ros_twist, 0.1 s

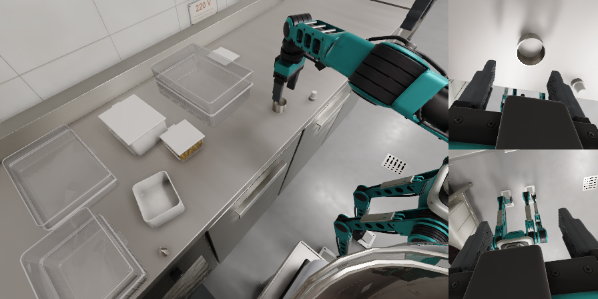R 380 -115 303, 0 0 -100, 0 -100 0, 94. L 585 125 95, -1 0 -100, 0 -100 0, 74. Camera 311 676 589, 42 -40 -81, -72 -69 -4

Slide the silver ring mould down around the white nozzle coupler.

right_twist: {linear: {x: 0.000, y: 0.000, z: 0.000}, angular: {x: 0.00, y: 0.00, z: 0.00}}
right_gripper: {position: 0.094}
left_twist: {linear: {x: 0.025, y: -0.032, z: -0.052}, angular: {x: 0.00, y: 0.00, z: 0.00}}
left_gripper: {position: 0.074}
